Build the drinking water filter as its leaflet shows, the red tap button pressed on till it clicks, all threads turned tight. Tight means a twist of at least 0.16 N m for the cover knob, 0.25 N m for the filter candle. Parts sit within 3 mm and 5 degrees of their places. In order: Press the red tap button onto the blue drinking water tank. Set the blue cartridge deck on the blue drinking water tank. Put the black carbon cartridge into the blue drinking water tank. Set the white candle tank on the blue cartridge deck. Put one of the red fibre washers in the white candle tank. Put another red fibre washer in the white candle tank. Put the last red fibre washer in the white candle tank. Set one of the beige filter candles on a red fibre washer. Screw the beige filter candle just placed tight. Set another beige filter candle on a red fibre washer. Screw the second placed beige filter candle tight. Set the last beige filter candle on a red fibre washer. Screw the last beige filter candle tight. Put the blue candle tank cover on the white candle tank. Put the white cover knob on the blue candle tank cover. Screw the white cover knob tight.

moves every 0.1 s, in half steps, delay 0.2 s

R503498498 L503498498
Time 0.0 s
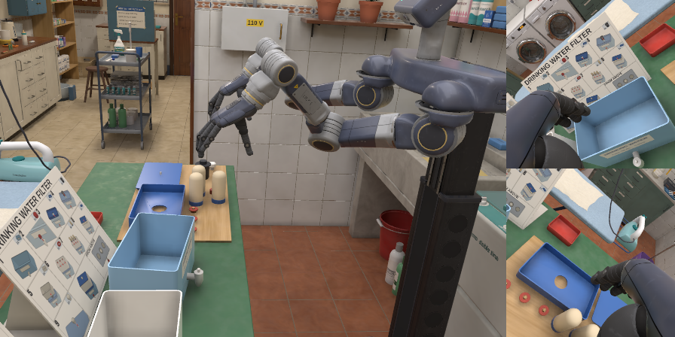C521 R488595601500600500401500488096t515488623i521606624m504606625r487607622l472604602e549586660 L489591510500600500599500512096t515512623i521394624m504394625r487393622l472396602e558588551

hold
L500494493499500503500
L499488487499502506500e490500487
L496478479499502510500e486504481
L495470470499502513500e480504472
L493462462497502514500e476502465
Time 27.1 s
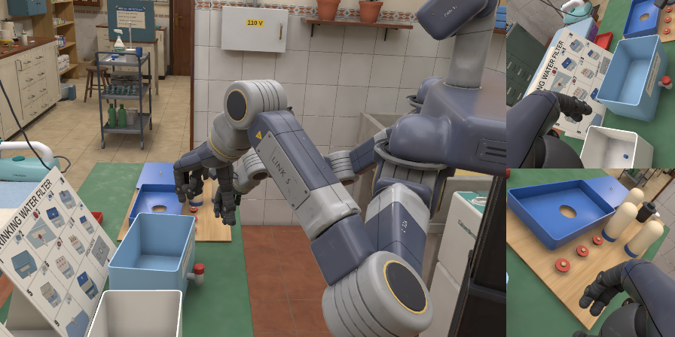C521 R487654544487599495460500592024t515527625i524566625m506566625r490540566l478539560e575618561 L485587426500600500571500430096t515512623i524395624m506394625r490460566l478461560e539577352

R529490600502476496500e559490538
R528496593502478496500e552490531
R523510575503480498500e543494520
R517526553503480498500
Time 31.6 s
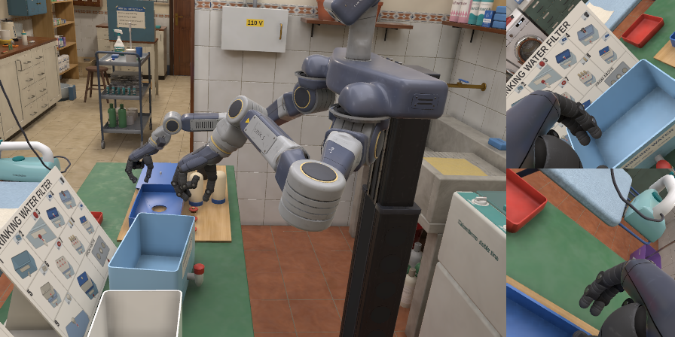C521 R409662622500600500400500494024t515527624i524567625m506566625r490540566l478539560e512609639 L472615494500600499599499485029t515475625i524432626m506431625r490460566l478461560e525574416

L479552595501494502500t500498500i500501500m500501500r500500499l501500500
L481552594500494500500t500496499i500502500m500502500r500500499l500500499e426526593
L480552593500494500500t499503501i500497501m500498501r500500501l500500501e437522596
L480552593501492502500l500500501e449526596
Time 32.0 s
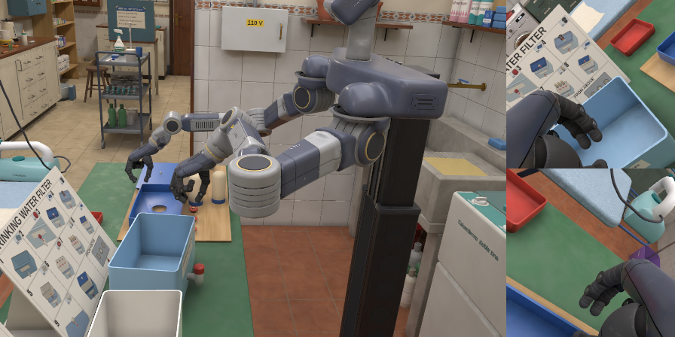C521 R409661622499600500400499494024t515527624i524567625m506566625r490540566l478539560e513609639 L467627515500600500600500490018t516469623i523436625m506436624r490460565l479461558e504579434

L480552593501492502500i500498500e460532598
L480552593500494500500e470532599
L480552593500494500500t500501500e479530598
L479552591501494502500e486524598
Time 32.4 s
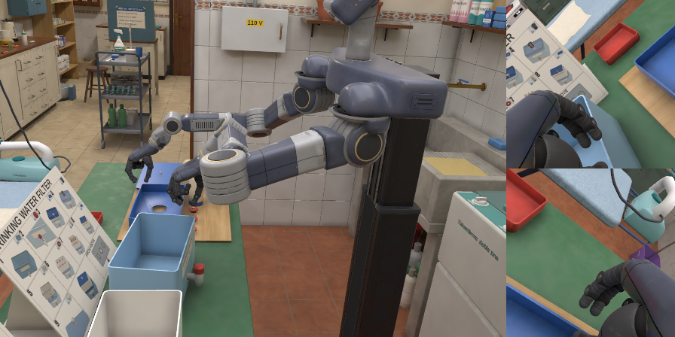C521 R409662622499600500400499494024t515527624i524567625m506566625r490540566l478539560e513609639 L462639536500600500600500496023t515472624i523434626m506434625r490460566l479461559e491585456

L479550591503494501500e494522600
L479550591503494501500e503522599
L479548586501492502500e510520600
L482544580501494502500e516518594
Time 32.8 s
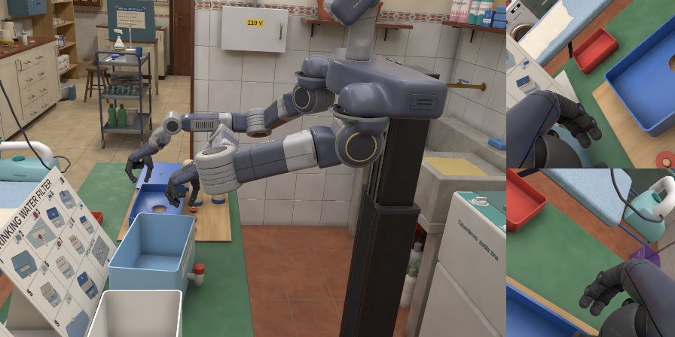C521 R409662622499600500400499494024t515527624i524567625m506566625r490540566l478539560e513609639 L457651557501600499600499501024t515473624i524434625m506434625r490460566l479461560e488591479

L488532560503496501500e516512568
L492520536
hold
L500500500
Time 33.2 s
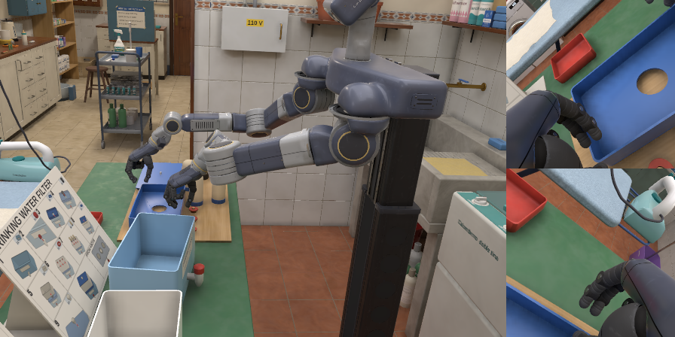C521 R409662622499600500400499494024t515527624i524567625m506566625r490540566l478539560e513609639 L452661574500600499600500505024t515473624i524434625m506434625r490460566l479461560e491594499

L501498497501498502500
hold
L502498499500500500500
hold
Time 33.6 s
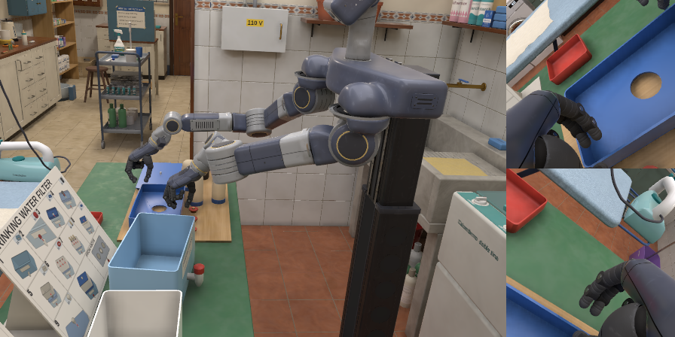C521 R409661621499600500400499494024t515527624i524567625m506566625r490540566l478539560e513609639 L452662576500600500600500506024t515473624i524434625m506434625r490460566l479461560e492595501

hold
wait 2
R502498496
R503496493 L501496494
hold
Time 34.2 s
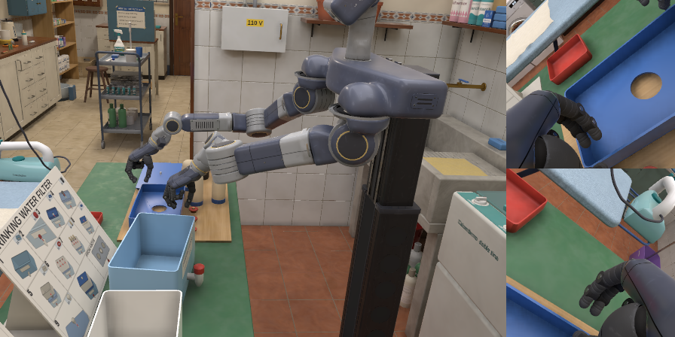C521 R409662622499600500400499494024t515527624i524567625m506566625r490540566l478539560e513609639 L452662576500600500600500506024t515473624i524434625m506434625r490460566l479461560e491595501

R504498495
hold
hold
R501510502 L503514501
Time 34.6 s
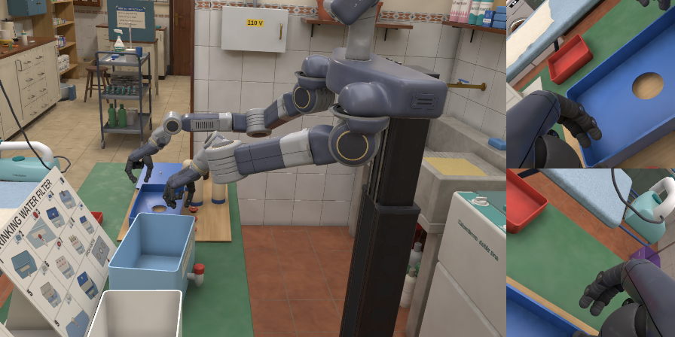C521 R410661621499600500400499494024t515527624i524567625m506566625r490540566l478539560e513609639 L451661576500600500600500506024t515473624i524434625m506434625r490460566l479461560e491595500

R499526503502500499500 L502528503
R499538503 L501538502500498500500
R501542502t500505500i500496500m500496500 L503542501t500496500i500503500m500504500
R502536499m500495500 L503536501t500495500i500504500
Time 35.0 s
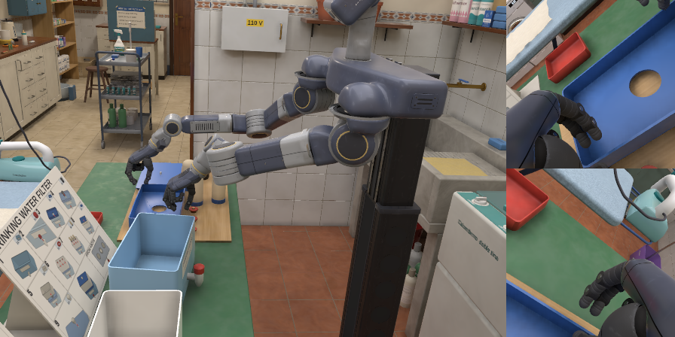C521 R409664621500600500400500494024t515527624i524567625m506566625r490540566l478539560e512610638 L451665576500600500600500506024t515473624i524434625m506434625r490460566l479461560e492596502

R502524499500498500500i500496500 L503526498i500504500
R503510498t500505499i499498500m500498499r500500499l500500499 L503512498t501496499m500502499
Rt499500500m500499500r500500499 Lt500499500m500501500
Ri500499500r499500500 Lt500496499i500502499m500502499r500500499l500500499
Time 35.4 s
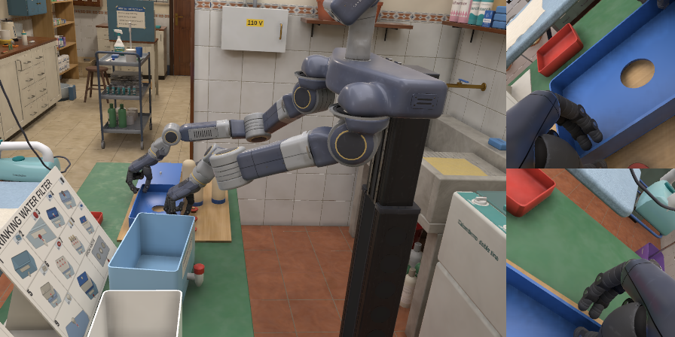C521 R409673622500600500400501493015t516532624i524563625m506562625r490540566l478539560e512613636 L451673577500600500600500507016t515468624i524437625m506438625r490460566l479461560e494600504

R502498499t500502500i500496500m500497500r500500501l501500500 Lt500499500i500503500m501502500r500501500l501500500
Rt500504500i500496500m500495500 Lt500497501i500504501m501504501l500500501
Rt500505500i500495500m500495500 Lt500498501i500503501m500503501l500500501
Rt500504500i500495500m500495500 Lt500497500i500505500m500505500
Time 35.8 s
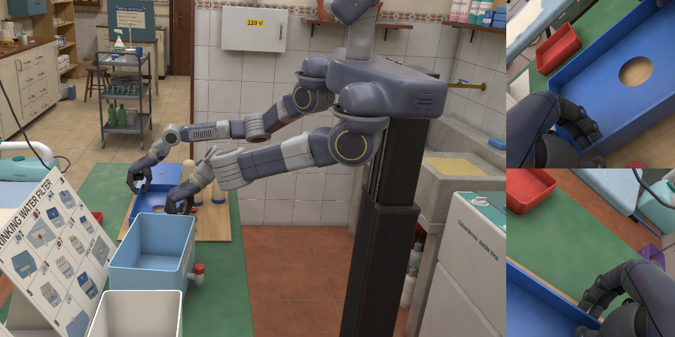C521 R409673622500600500400500493012t515533624i524561625m506560625r490540566l478539559e512613636 L452673577500600500600500507010t515465624i524440625m506440624r490460566l479461559e495600504

Rt500504500i500495500m500495500 Lt500495500i500507500m500506500r500499500
Rt500504500i500495500m500495500 Lt500495500m500505500
Rt500503499i500499499m500499499 Lt500495500m500500499
Rt501509496i499497498m499497497r500500498l500500499 Lt500496498i499504498m499503498l500500499
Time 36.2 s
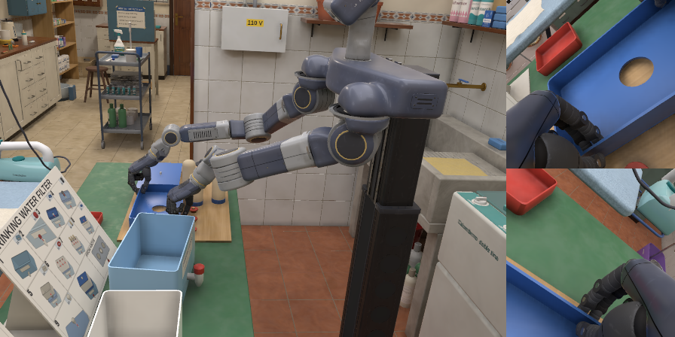C521 R409673622500600500400500493001t515538625i524554626m506554626r490540566l479539559e512613636 L451673577500600500600500507001t515462625i524446627m507446626r490460566l479461560e495600504

Rt502516494i498494497m499494496r500500497l500500497 Lt501489496i498507497m499506497r500500497l500500498
Rt502516493i498493497m499492496r500500497 Lt502484493i497510496m499509496l501500497
Ri498493497r500500497l501500497 Lt502483493r500500497
Rt501515494r500500497 Li498510496r500500497l501499497
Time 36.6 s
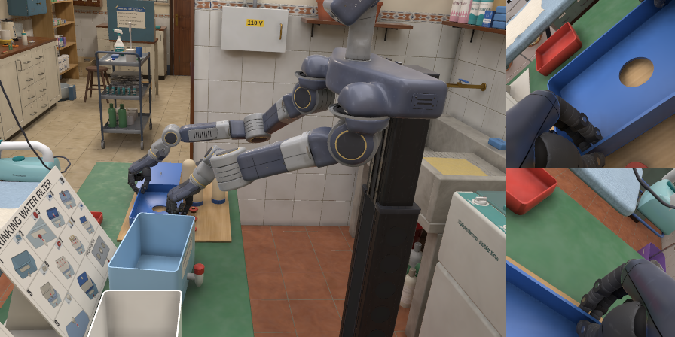C521 R409673622501600500400501493000t515540624i523553625m506554625r490540564l479539557e512613636 L451673577500600500600500507000t515461624i524447626m506447625r490460564l479461559e495600504

Rr500500497l501501498
Rr500500497l500500498 Lr500500497l500500498
Lr500500497l500500498
Rr500501497l500500498
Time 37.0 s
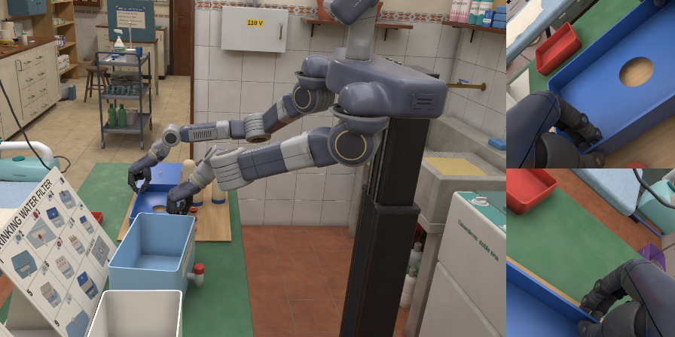C521 R409673622500600500400501493000t515540624i523553625m506553625r490540561l479540554e512613636 L451673577500600500600500507000t515460624i525447626m506447625r490460561l479460555e495600504

Lr500499497l500499498
R502492499 L503492498
R502484499r499501499l500501499 L503484498
R502466499 L501468497t501483494i497510496r499499499l500499499e491482496
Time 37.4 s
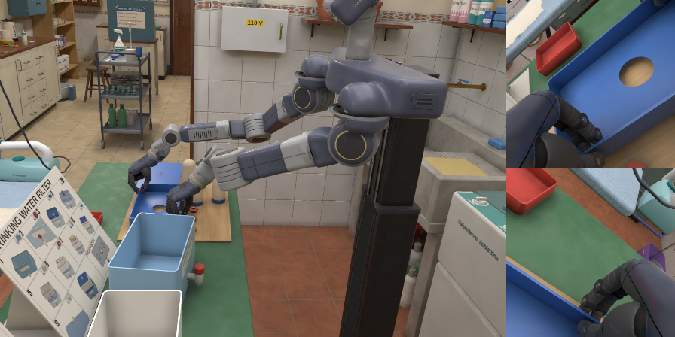C521 R409673622500600500400501493000t515540624i523553625m506553625r490541557l479540552e512613636 L451673577500600500600500507000t516460624i525447626m506447625r491459558l479460553e495600504

R503446498500502500500 L502448496e486472492
R504424500r500501499l500501499e496470519 L502426496e484466489
R504406500500502500500e493460523 L502408496500502500500t501483493r500499499l500500499e483460487
R504394500e490456522 L501396497e483454487
